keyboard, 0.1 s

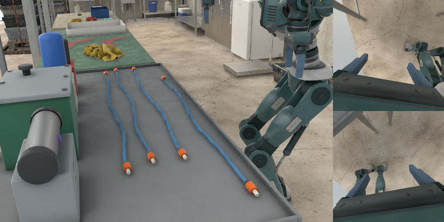R 207 289 1996, 0 100 0, 6 0 100, 110. L 391 319 1094, 0 100 0, 6 0 100, 110. Base. Camera 518, -1 38 92, 100 4 0

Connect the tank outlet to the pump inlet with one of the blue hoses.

B 15 6 0.7
